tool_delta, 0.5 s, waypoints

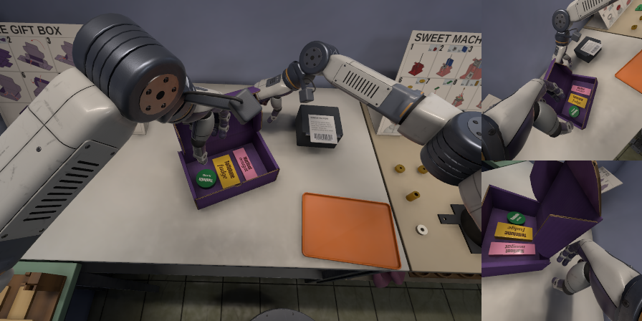R 76 541 457, -3 100 -8, -98 -1 19, 33, tips 15 23 125, 23 71 126, 6 71 126, -10 41 66, -21 39 59. L -43 356 239, 0 99 -16, -33 -15 -93, 52, tips 15 -13 125, 23 -80 126, 6 -80 125, -10 -40 66, -21 -39 59. Camera 631, 2 87 50, 100 -3 0

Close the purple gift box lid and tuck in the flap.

R499499502502498497499t500500500i500500500m500500500r500500500l500500500 L499373472491508443501t500500500i500500499m500500500r500500500l500500500
